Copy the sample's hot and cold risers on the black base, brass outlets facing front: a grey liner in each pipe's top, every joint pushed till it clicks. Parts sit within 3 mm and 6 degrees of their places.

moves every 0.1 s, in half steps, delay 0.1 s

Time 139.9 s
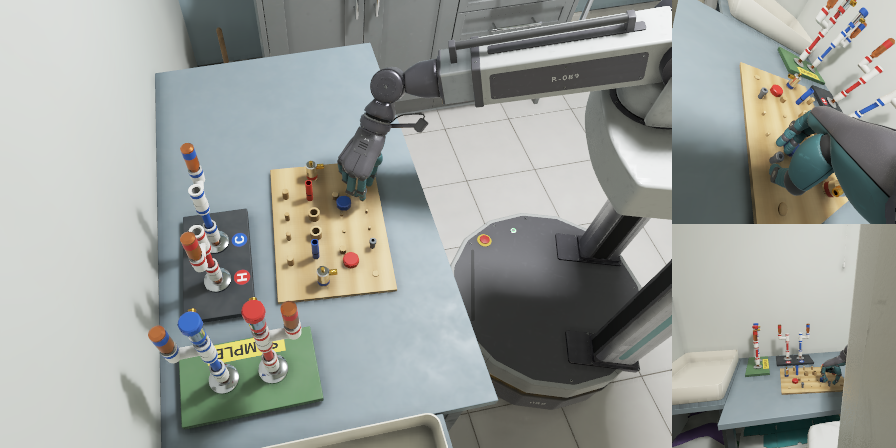C557 R513736429500600500444500417024t515528622i524568623m506566623r492532578l482532570e549679452

Rt500502500i500501500
Rt500500501
Rt500503500i500498500m500496500
R498502504t500505500
Rt500505500m500496501
Rt500504500i500497500m500496500
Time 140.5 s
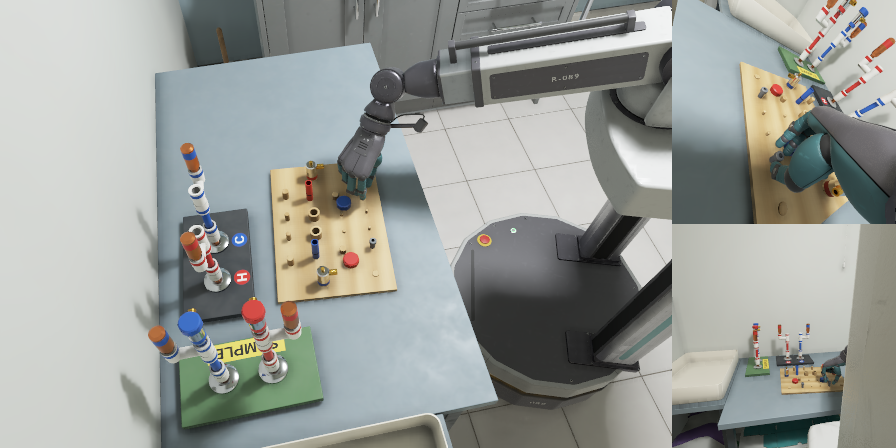C557 R513736430500600500444500417016t515533622i524566623m506562623r492532578l482532570e549680452

Rt500504500m500495500
Rt500504500i500497500m500495500
Rt500504500i500497500m500495500
Rt500502500i500497500m500497500
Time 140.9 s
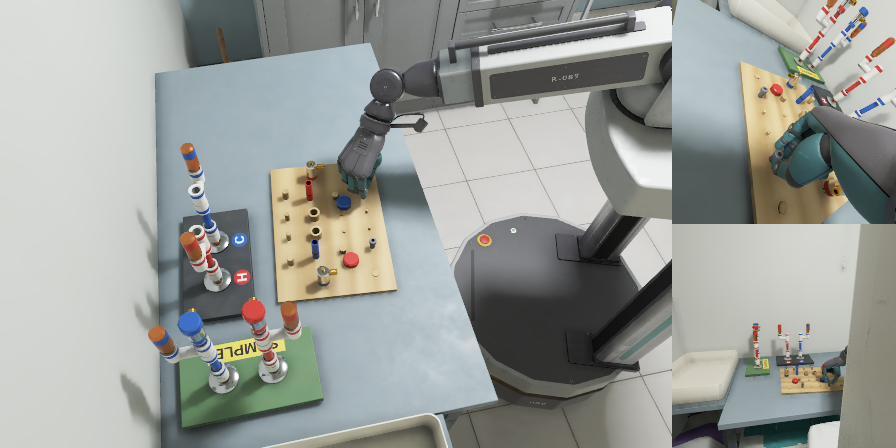C557 R513736430500600500444500417008t515537622i524563623m506557623r492532578l482532570e549680452

Rt500499500i500497500m500500499
Ri500496499
Rt500506498i499500500m500496499
Rt501512496i499499500m500494498r500499496l501500498
